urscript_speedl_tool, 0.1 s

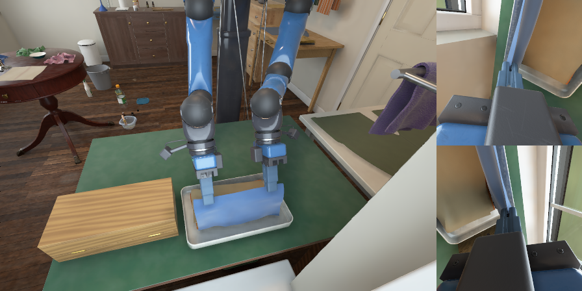R -13 445 289, 13 85 -51, 20 -53 -83, 2. L 157 445 332, 13 85 -51, -21 53 82, 2. Base. Camera 569, 2 67 74, 100 -3 0

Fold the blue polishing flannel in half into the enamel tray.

speedl(in_tool([0.000, -0.061, -0.008, 0.07, -0.05, -0.06]), a=5) # right
rq_move(255) # right
speedl(in_tool([-0.001, 0.069, -0.008, -0.05, 0.00, 0.01]), a=5) # left
rq_move(255) # left
set_base([0.000, 0.000, 0.00])
